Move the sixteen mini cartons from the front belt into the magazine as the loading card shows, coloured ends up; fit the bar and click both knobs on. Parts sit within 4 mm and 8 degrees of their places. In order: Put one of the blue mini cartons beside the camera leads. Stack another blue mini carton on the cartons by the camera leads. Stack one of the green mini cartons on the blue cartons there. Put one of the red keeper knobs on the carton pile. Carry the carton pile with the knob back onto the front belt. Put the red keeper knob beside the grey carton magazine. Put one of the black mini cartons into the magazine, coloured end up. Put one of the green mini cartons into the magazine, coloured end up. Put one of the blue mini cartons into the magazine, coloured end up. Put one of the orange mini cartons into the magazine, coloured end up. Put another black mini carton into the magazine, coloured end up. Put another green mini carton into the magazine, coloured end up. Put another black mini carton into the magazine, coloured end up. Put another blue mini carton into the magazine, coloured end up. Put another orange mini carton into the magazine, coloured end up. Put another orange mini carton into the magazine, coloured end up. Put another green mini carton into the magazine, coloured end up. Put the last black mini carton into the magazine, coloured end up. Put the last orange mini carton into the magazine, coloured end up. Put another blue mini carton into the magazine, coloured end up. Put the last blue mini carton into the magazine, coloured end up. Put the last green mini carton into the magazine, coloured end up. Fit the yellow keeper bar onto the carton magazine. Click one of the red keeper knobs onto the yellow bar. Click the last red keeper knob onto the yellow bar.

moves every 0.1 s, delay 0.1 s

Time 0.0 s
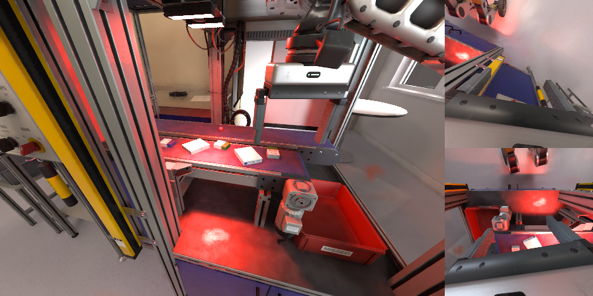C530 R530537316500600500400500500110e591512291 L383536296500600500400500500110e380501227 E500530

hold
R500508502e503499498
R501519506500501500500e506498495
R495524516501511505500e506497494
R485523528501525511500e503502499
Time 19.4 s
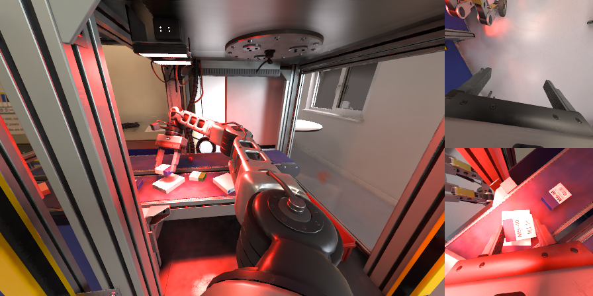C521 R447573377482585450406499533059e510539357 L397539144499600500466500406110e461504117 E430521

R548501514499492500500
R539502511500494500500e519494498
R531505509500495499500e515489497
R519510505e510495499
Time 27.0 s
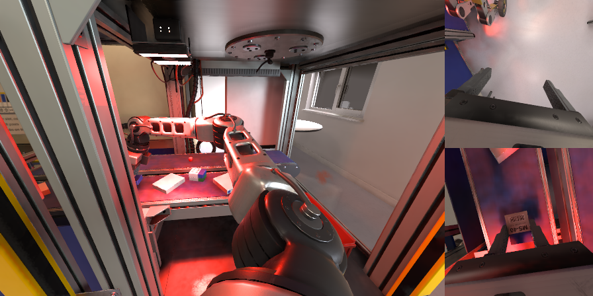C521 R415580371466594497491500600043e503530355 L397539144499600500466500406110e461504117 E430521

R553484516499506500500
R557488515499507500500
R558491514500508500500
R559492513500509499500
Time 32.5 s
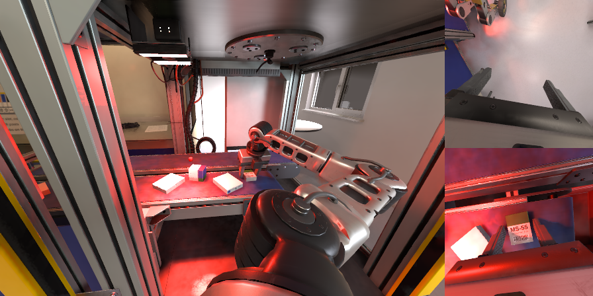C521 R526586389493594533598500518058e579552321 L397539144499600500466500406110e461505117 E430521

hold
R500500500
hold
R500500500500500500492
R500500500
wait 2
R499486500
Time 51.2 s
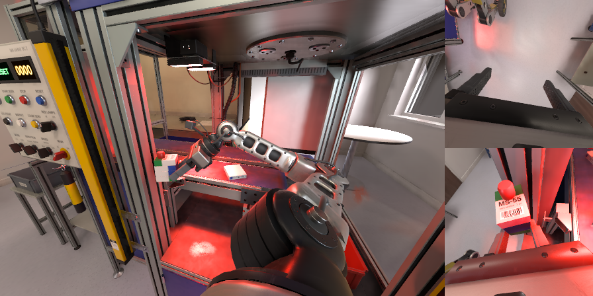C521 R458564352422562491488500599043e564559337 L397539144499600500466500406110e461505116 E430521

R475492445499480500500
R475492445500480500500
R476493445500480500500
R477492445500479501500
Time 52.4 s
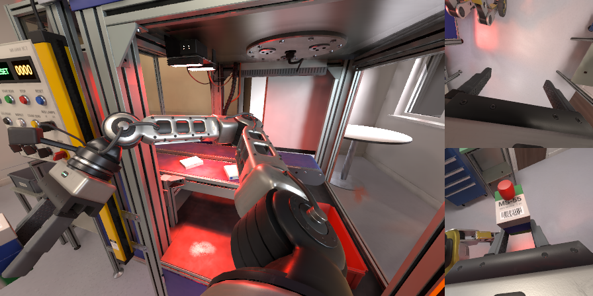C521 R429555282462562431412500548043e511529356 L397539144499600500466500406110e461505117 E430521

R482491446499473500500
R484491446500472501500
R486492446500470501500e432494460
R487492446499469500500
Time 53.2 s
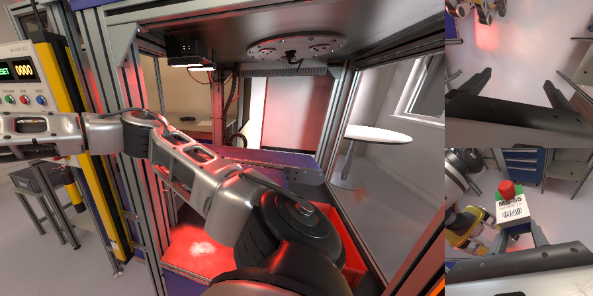C521 R417548237528562426406500465043e456524324 L397539144499600500466500406110e461505116 E430521

R498498484500488500500
R499499495
hold
hold
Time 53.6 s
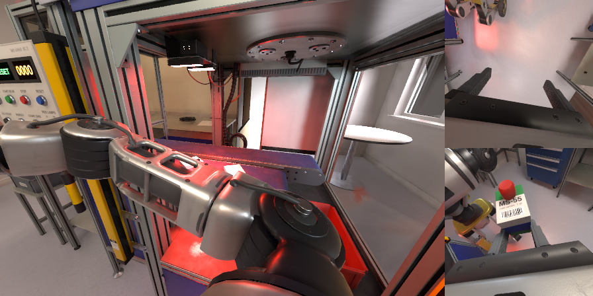C521 R416547229542562434416500446043e448525310 L397539144499600500466500406110e461505117 E430521

hold
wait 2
R499500500
hold
hold
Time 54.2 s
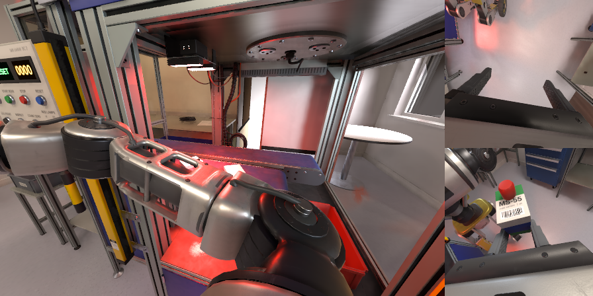C521 R416547229542562433415500447043e448525311 L397539144499600500466500406110e461505117 E430521

hold
R500498500 L500499500
R500494500e501492500 L500494500e500494500
R500487500e501485501 L500487500e500487500
R500481500e500480501 L500481500e500481500
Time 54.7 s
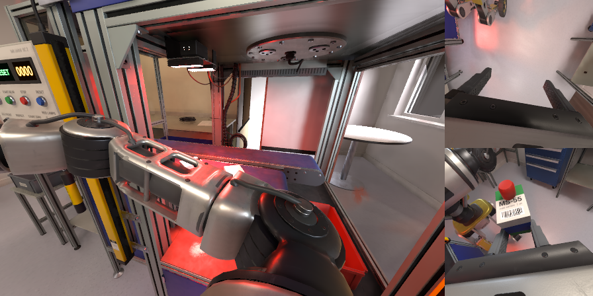C521 R416547229542562433415500447043e449525310 L397539144500600500466500406110e461505117 E430521

R500477500e500478500 L500477500e500478500
R500472500e500476499 L500473500e500475502
R500474500e500477500 L500474500e500476502
R500478500e500479500 L500478500e500478500
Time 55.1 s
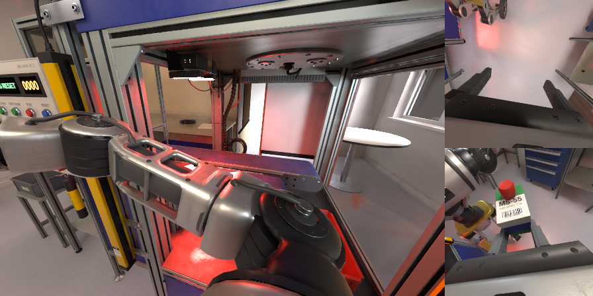C521 R416545229542562433415500447043e449525310 L397537144499600500466500406110e461505117 E430521

R500478500e500478500 L500478500e500478500
R500477500e500478500 L500478500e500478500
R501478500e500478501 L500478500e500478500
R500479500e500479501 L500480500e500479500
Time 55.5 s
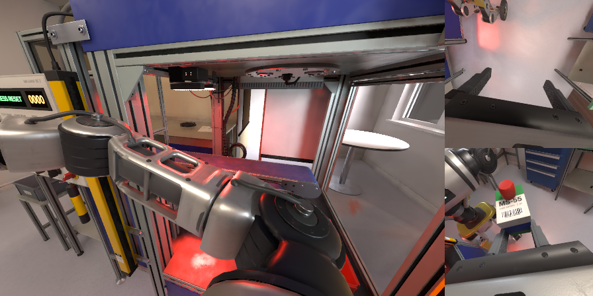C521 R415545229542562433415500447043e448525310 L397537144499600500466500406110e461505117 E430521

R500480500e500479501 L500480500e500480500
R500479500e500479500 L500479500e500479500
R500478500e500478500 L500478500e500478500
R500478500e500478500 L500479500e500478500
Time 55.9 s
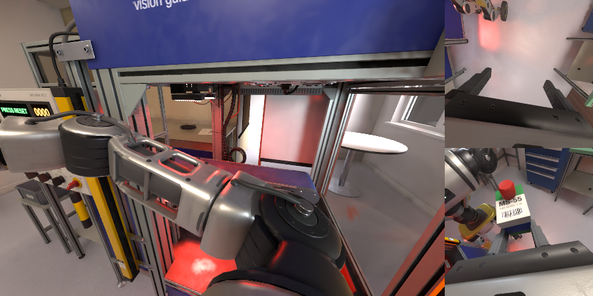C521 R416545229542562433415500447043e449525310 L397537144499600500466500406110e461505117 E430521

R500480500e500479501 L500480500e500479500
R500483500e500481501 L500482500e500481499
R500488500e500485502 L500488500e500485498
R500494500 L500495500
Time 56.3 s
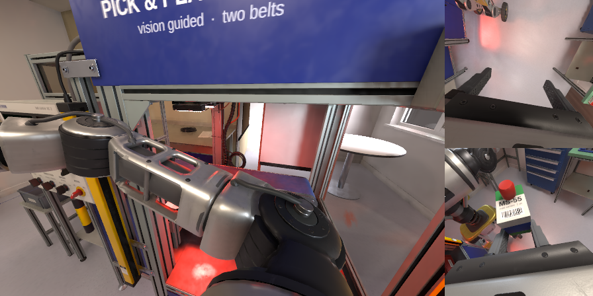C521 R416546229542562433415500447043e448525310 L397538144499600500466500406110e461505117 E430521

hold
hold
hold
hold
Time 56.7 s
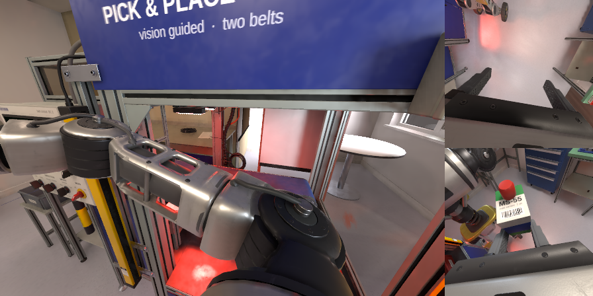C521 R416547229542562433415500447043e448525310 L397539144499600500466500406110e461505116 E430521

E501500
E516506
E544516
E579530
E609541
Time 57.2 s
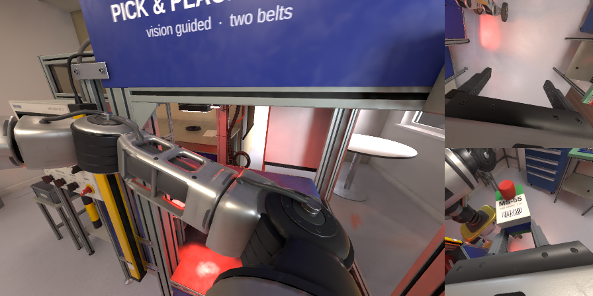C522 R416546234538562431412500452043e453524313 L392539150499600500461500408110e454504119 E433522

E625547
E623546
E604539
E570526
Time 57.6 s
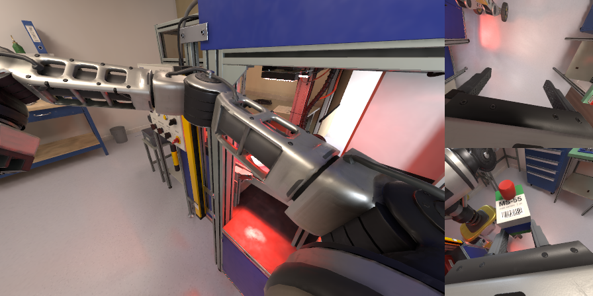C533 R427543273501562421400500498043e497520325 L367535209500600500422500437110e408500153 E461533

hold
hold
hold
hold
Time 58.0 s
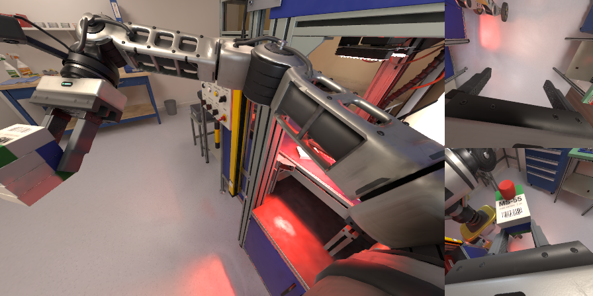C538 R440541289483562423402500522043e520519323 L366533241500600501410500457110e392499177 E475538

hold
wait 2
B502500507
B504500522
L499500499 B506500540
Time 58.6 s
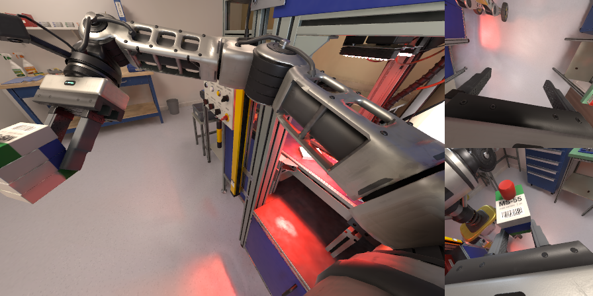C538 R440541289482562423403500523043e521519323 L366533242500600501409500458110e391499178 E475538

B507500553
R499500499 B508501557
L500500499 B507501551
L500500500 B505500538
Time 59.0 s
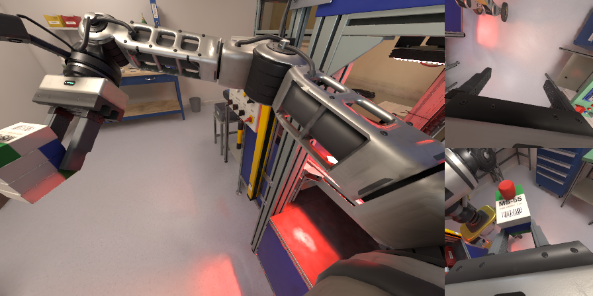C538 R440541289482562423403500523043e523519322 L366533242500600501409500458110e391499179 E475538

B503500519
L502499501 B503500504
L501499502 B505500498
L500500502 B510500499
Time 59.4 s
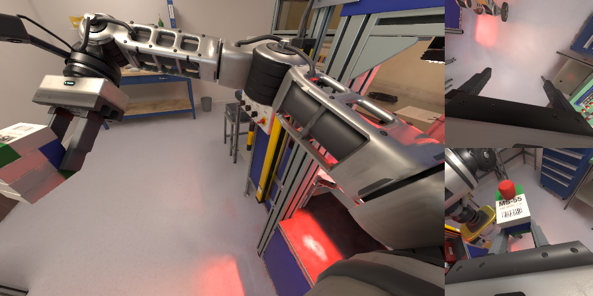C538 R440541289482562423403500523043e520519323 L366533242500600501409500458110e392499177 E475538

R500500501 B516500500
B522500500
B527500500
B531500500
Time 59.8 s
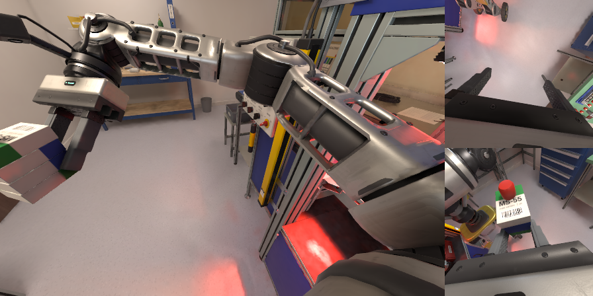C538 R440541289482562423403500523043e521519322 L366533242500600501409500458110e392499176 E475538

B536500500
B540500500
B545500500
B549500500
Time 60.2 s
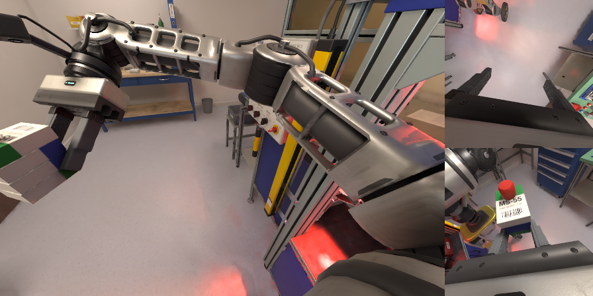C538 R440541289482562423403500523043e521519321 L366533242500600501409500458110e393499175 E475538

B552500500
B555500500
B559500499
B563500499
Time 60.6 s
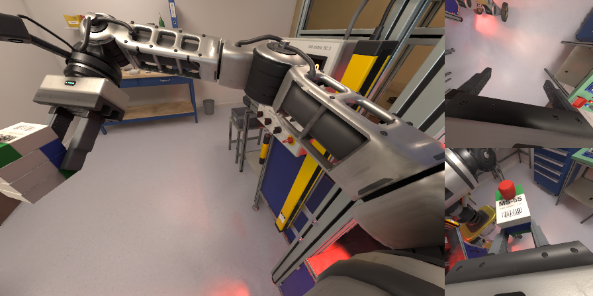C538 R440541289482562423403500523043e522519320 L366533242500600501409500458110e393499175 E475538

B566500500
B568500500
B570500500
B572500499
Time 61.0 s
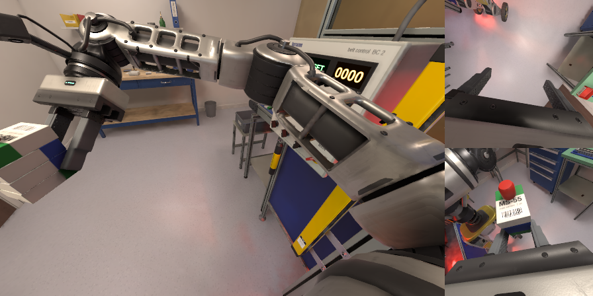C538 R440541289482562423403500523043e522519320 L366533242500600501409500458110e393499174 E475538

B574500499
B575500499
B575500500
B576500500
